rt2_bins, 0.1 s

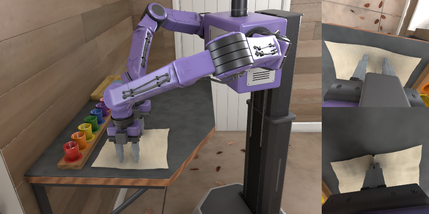R 479 75 13, 0 0 -100, -94 34 0, 2. L 541 246 25, 0 0 -100, 94 -35 0, 40. Base. Camera 566 1003 540, -17 -89 -42, -97 22 -8

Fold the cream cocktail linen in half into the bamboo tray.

0 128 128 128 128 128 128 247 128 128 127 128 128 128 146 128 128 128
